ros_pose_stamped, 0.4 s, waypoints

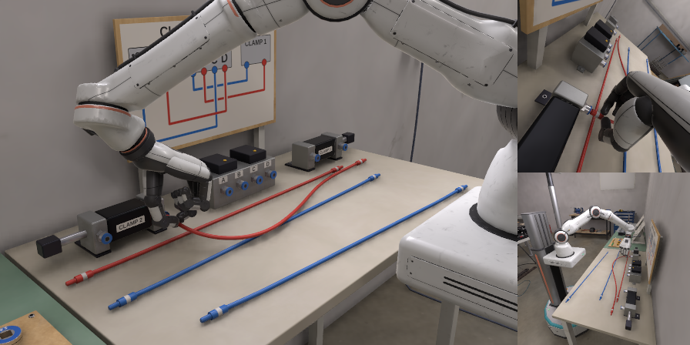R 610 264 36, -2 0 -100, -10 -99 0, 0, tips 17 53 156, 27 75 157, 9 62 100, -14 58 89, -30 56 80. Base. Camera -125 802 473, 65 -68 -34, -72 -69 -1
pose: {position: {x: 0.6104, y: 0.2636, z: 0.0359}, orientation: {x: 0.999, y: -0.052, z: -0.010, w: 0.001}}
gripper: {position: 0.0000}
thumb: {thumb_x: 0.0165, thumb_y: 0.0528, thumb_z: 0.1558}
index: {index_x: 0.0266, index_y: 0.0752, index_z: 0.1575}
middle: {middle_x: 0.0093, middle_y: 0.0616, middle_z: 0.1000}
ring: {ring_x: -0.0142, ring_y: 0.0576, ring_z: 0.0889}
little: {little_x: -0.0304, little_y: 0.0562, little_z: 0.0803}
base: {forward: 0.0000, left: 0.0000, turn_left: 0.000}

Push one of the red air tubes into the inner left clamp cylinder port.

pose: {position: {x: 0.6222, y: 0.2635, z: 0.0375}, orientation: {x: 0.999, y: -0.050, z: -0.008, w: 0.001}}
thumb: {thumb_x: 0.0256, thumb_y: 0.0629, thumb_z: 0.1507}
index: {index_x: 0.0286, index_y: 0.0654, index_z: 0.1525}
middle: {middle_x: 0.0094, middle_y: 0.0626, middle_z: 0.0983}
ring: {ring_x: -0.0142, ring_y: 0.0586, ring_z: 0.0874}
little: {little_x: -0.0294, little_y: 0.0562, little_z: 0.0793}
base: {forward: -0.0002, left: 0.0000, turn_left: 0.000}
